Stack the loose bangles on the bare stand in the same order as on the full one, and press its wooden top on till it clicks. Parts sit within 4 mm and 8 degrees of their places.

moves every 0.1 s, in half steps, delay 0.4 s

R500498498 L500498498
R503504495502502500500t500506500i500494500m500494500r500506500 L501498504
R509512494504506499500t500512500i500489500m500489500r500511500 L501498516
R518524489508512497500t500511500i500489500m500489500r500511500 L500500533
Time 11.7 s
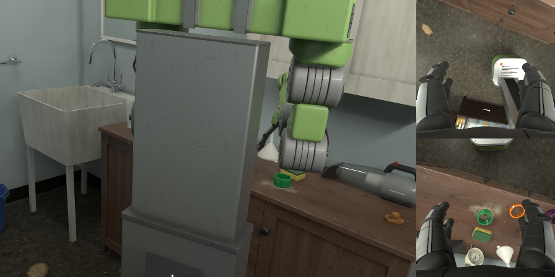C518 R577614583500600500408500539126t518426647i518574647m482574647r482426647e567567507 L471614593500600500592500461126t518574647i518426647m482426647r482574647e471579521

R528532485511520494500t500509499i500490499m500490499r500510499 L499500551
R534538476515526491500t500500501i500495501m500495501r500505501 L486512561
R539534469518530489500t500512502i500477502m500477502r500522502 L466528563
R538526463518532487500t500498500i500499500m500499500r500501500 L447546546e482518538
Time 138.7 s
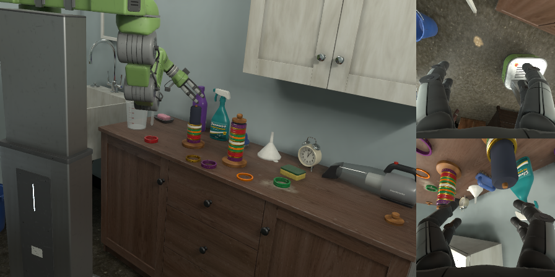C518 R498594695576565510487500599100t518442647i518558647m482558647r482442647e447585620 L318646692500600500592500461126t518574647i518426647m482426647r482574647e346598621

R592488425
R590490425
R588492424500500498500
R588498422
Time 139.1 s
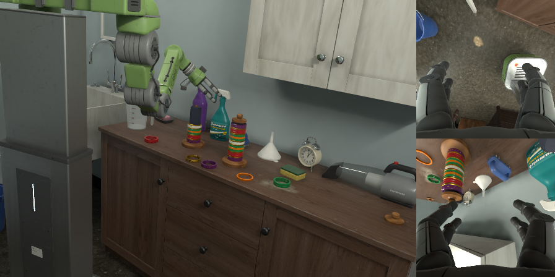C518 R517588681576565510487500599100t518442647i518558647m482558647r482442647e456589613 L318646692500600500592500461126t518574647i518426647m482426647r482574647e346598621

R588504422
R586510422
R584520422
R582530423
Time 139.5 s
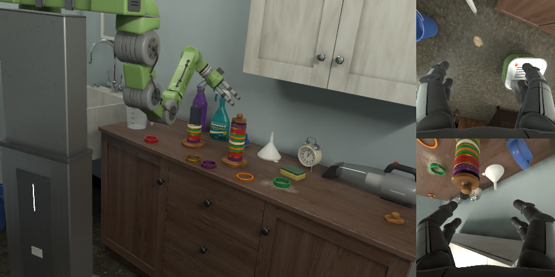C518 R536587666576564510487500599100t518442647i518558647m482558647r482442647e464593605 L318646692500600500592500461126t518574647i518426647m482426647r482574647e346598621

R580540423
R576546424
R568556427
R563564430
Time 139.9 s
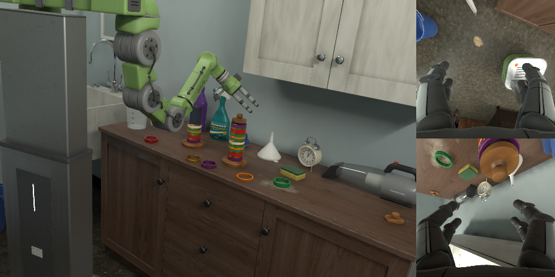C518 R554590650576564510487500599101t518442647i518558647m482558647r482442647e470597596 L318646692500600500592500461126t518574647i518426647m482426647r482574647e346598621

R559574433
R554580436
R548586441
R543592444
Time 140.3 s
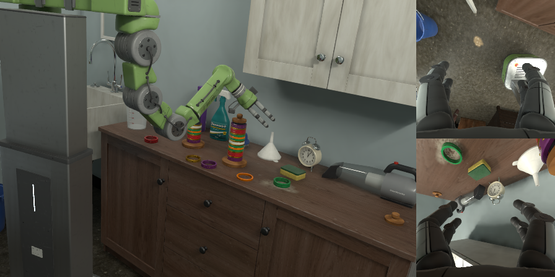C518 R570601635576564510487500599101t518442647i518558647m482558647r482442647e474601586 L318646692500600500592500461126t518574647i518426647m482426647r482574647e346598621

R537596447
R532598452
R527596457
R520586464
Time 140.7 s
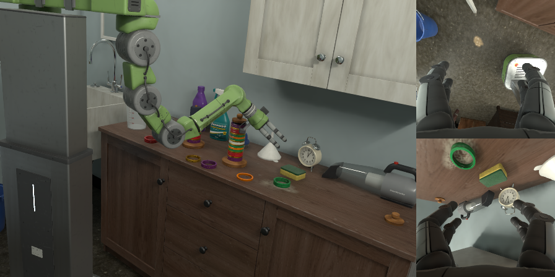C518 R582620620576564510487500599101t518442647i518558647m482558647r482442647e473607576 L318646692500600500592500461126t518574647i518426647m482426647r482574647e346598621

R514564475
R508540486
R503518491
hold
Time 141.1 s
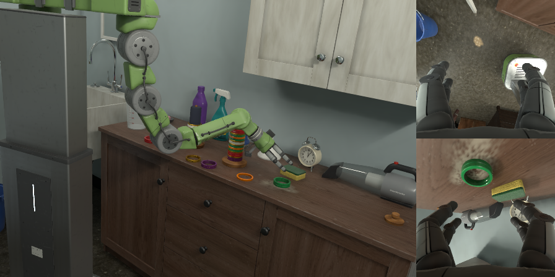C518 R588638612576564510487500599101t518442647i518558647m482558647r482442647e471609573 L318646692500600500592500461126t518574647i518426647m482426647r482574647e346598621

hold
hold
hold
hold
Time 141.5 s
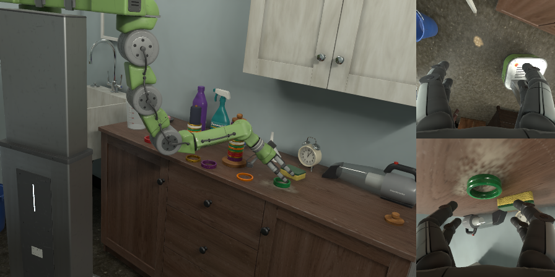C518 R589646609576564510487500599101t518442647i518558647m482558647r482442647e471609572 L318646692500600500592500461126t518574647i518426647m482426647r482574647e346598621

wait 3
R498498500
hold
hold
R498500498
hold
R500500498t500503500i500498500m500497500r500502500
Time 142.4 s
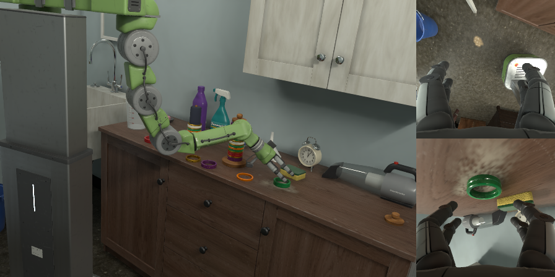C518 R589645610576564510487500599101t518442647i518558647m482558647r482442647e471609572 L318646692500600500592500461126t518574647i518426647m482426647r482574647e346598621

R506508499t500509500i500492500m500492500r500508500
R510520500t500512500i500489500m500488500r500511500
R512528500i500488500m500488500r500512500
R510526500t500506499i500488500m500488500r500512500
R506522499i500495500m500495500r500505500
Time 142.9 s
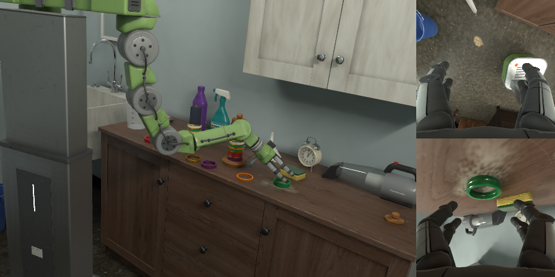C518 R589646610576564510487500599098t518443647i518557647m482557647r482443647e471609572 L318646692500600500592500461126t518574647i518426647m482426647r482574647e346598621

R502516498t500504500i500495500m500495500r500505500
R500506498t500506500i500497500r500503500
Rt500499500i500493499m500493499r500507499
Rt500501500i500498500m500499500r500502500
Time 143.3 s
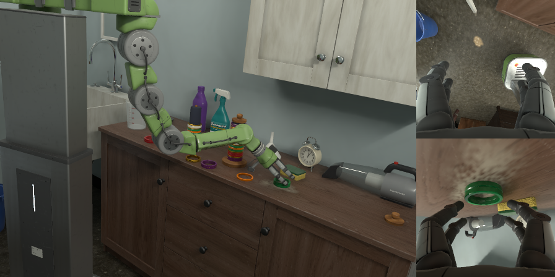C518 R591652610576564510487500599073t518455647i518543647m482543647r482457647e473609572 L318646692500600500592500461126t518574647i518426647m482426647r482574647e346598621

Rt500503500i500497500m500497500r500503500
Rt500510500i500494500m500493500r500506500
Rt500512498i500487498m500487498r500512498
Rt500509498m500490498
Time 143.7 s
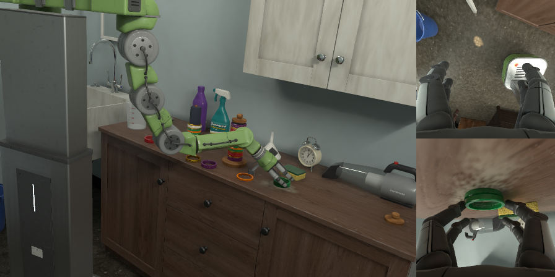C518 R592653610576564510487500599066t518458647i518540647m482539646r482461647e473609572 L318646692500600500592500461126t518574647i518426647m482426647r482574647e346598621

Rt500505499i500490499m500498500r500503500
Rt500502500i500494499m500506501r500495501
R500486500t500502500i500496499m500508501r500492501
R498470500t500501500i500498500m500507501r500493501
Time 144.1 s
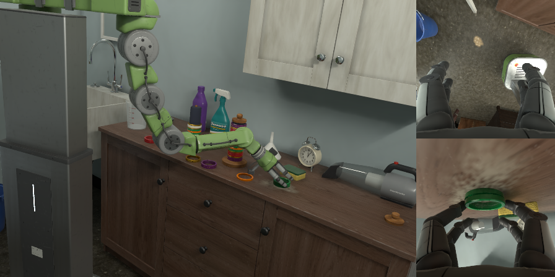C518 R592653610576564510487500599063t518460647i518540647m482532646r482467646e473609572 L318646692500600500592500461126t518574647i518426647m482426647r482574647e346598621

R494442503r500495500
R491418506t500501500i500499500m500503500r500496500
R484402511m500502500
R479394518m500502500
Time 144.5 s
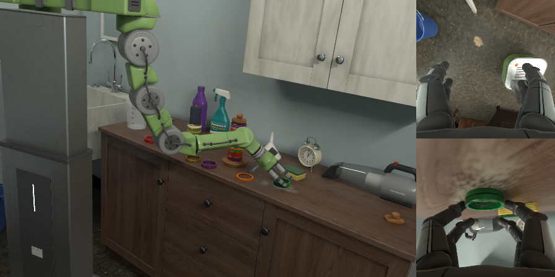C518 R592651610576564510487500599064t518459646i518539646m482533646r482467646e473609572 L318646692500600500592500461126t518574647i518426647m482426647r482574647e346598621

R474392523t500502500i500496500m500499500r500501500
R472392525t500504500i500493500m500496500r500504500
R468394528t500505500i500492500m500495500r500506500
R461398533t500507499i500492499m500494499r500506499
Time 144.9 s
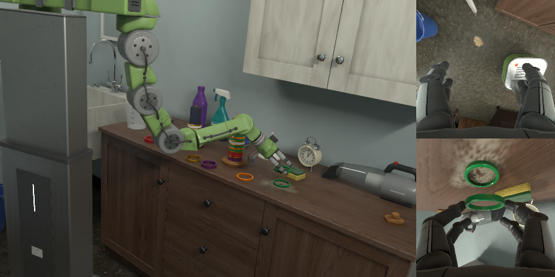C518 R590637611576564510487500599065t518459646i518540646m482537646r482463646e473608573 L318646692500600500592500461126t518574647i518426647m482426647r482574647e346598621

R453408543t500506500i500494500m500498500r500502500
R444418552t500504500i500495500m500501500r500499500
R436432562i500496500r500497501
R431442569t500503499m500503500
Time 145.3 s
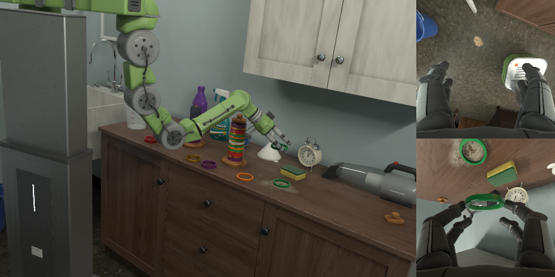C518 R583613618576564510487500599064t518459647i518539647m482533646r482466646e475604577 L318646692500600500592500461126t518574647i518426647m482426647r482574647e346598621

R428454574i500496499r500497500
R424462574t500502500m500502500
R422470575i500497499m500502500
R422476577i500497500
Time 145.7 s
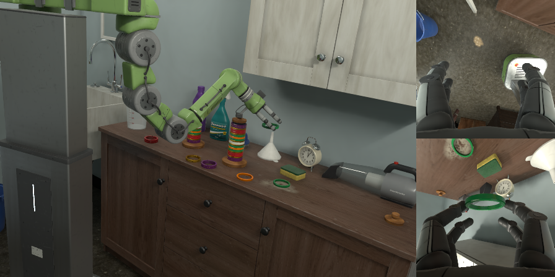C518 R571597629576564510487500599064t518460647i518540647m482533646r482466646e474601584 L318646692500600500592500461126t518574647i518426647m482426647r482574647e346598621

R422482579r500499500
R422486579
R422490577t500502500
R422492579
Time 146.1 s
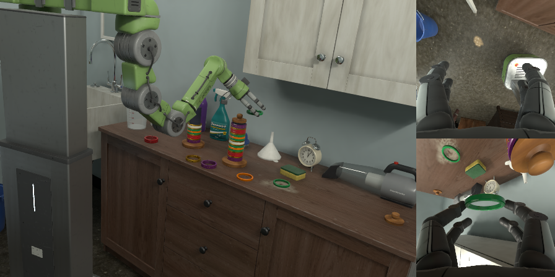C518 R555590645576564509488500599065t518459647i518540646m482535646r482464646e470597593 L318646692500600500592500461126t518574647i518426647m482426647r482574647e346598621

R422494579i500497500
R422498579
R422502577i500496500
R422506577r500501501
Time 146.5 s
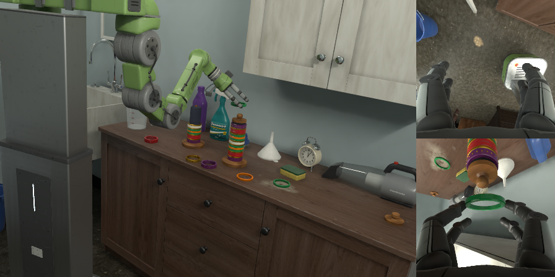C518 R541587660576564509488500599065t518459647i518540647m482536646r482463646e466595600 L318646692500600500592500461126t518574647i518426647m482426647r482574647e346598621

R422510579t500503500
R424514578r500501500
R426522576
R430530573t500502500i500497500r500499500
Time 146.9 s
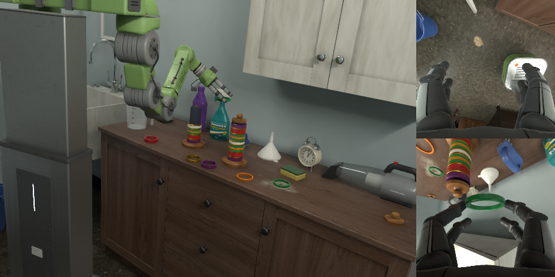C518 R525587677576564509488500599065t518459647i518540647m482536646r482463646e460590610 L318646692500600500592500461126t518574647i518426647m482426647r482574647e346598621

R437538568r500499500
R447540556
R464536539
R481526522
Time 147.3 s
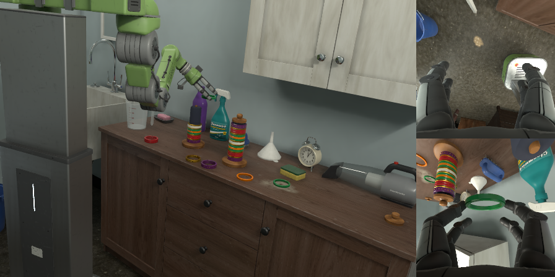C518 R509590694576564509488501599065t518460647i518540647m482536646r482464647e453584620 L318646692500600500592500461126t518574647i518426647m482426647r482574647e346598621

R493512507
R500502498500500502500
hold
hold
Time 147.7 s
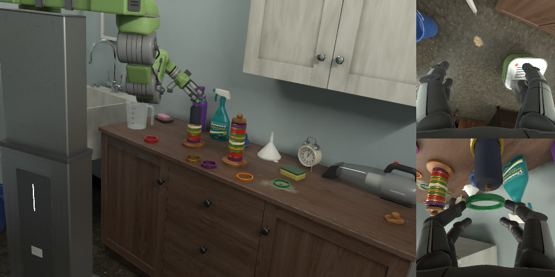C518 R498598707577564509488501599065t518459647i518540647m482536646r482464647e448579627 L318646692500600500592500461126t518574647i518426647m482426647r482574647e346598621

hold
hold
hold
hold
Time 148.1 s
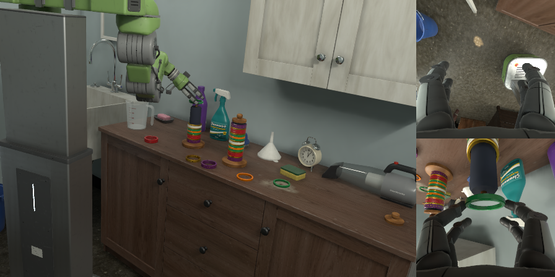C518 R497600708576564509488500599065t518459647i518540647m482536646r482464647e447579628 L318646692500600500592500461126t518574647i518426647m482426647r482574647e346598621

R503498495
hold
hold
hold
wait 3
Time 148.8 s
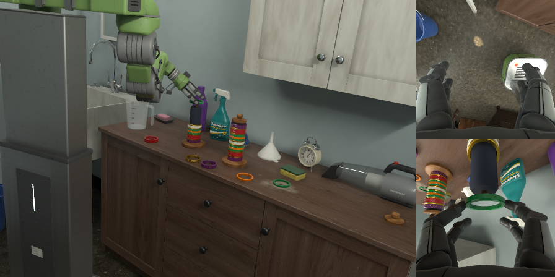C518 R497600708576564509488500599065t518459647i518540647m482536646r482464647e448579627 L318646692500600500592500461126t518574647i518426647m482426647r482574647e346598621

R501510496
R503522493
R503536493
R501542496
R501554496
R501564496
R501572496
R500572498
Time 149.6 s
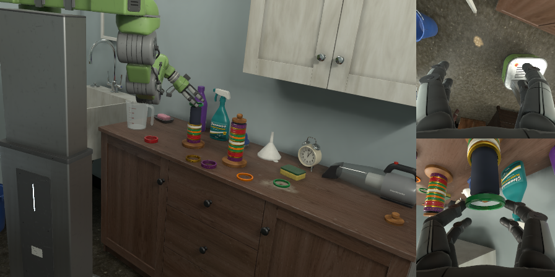C518 R497604708576564509488500599065t518459647i518540647m482536646r482464647e448581626 L318646692500600500592500461126t518574647i518426647m482426647r482574647e346598621

R500554498
R500534498
R501514496
R501504496
